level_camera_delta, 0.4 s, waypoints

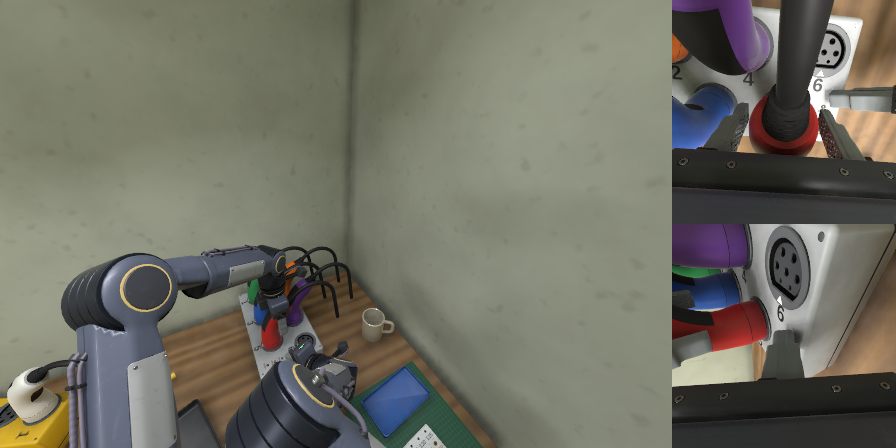R -130 686 416, -63 54 56, 41 84 -36, 0. L -168 615 485, 0 100 0, 48 0 -88, 72. Base. Camera 1610, 0 51 86, 100 0 0

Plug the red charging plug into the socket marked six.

R503517499497500495500 L500500500499500500468 B500500500
